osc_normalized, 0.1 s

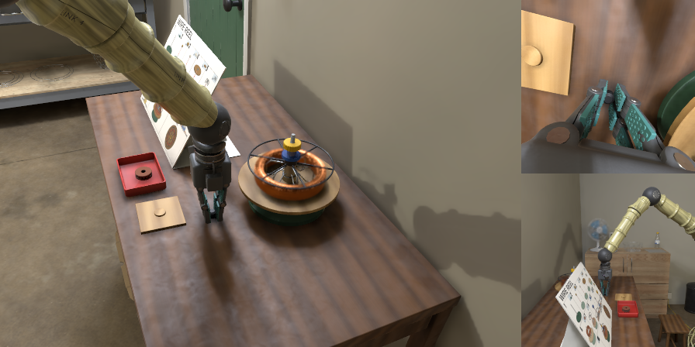R 844 -231 20, 0 0 -100, 87 -50 0, 15. Camera 360 -819 697, 59 54 -60, 70 -72 4

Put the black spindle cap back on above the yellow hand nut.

[0.000, 0.000, 0.000, 0.000, 0.000, 0.000, 0.87]
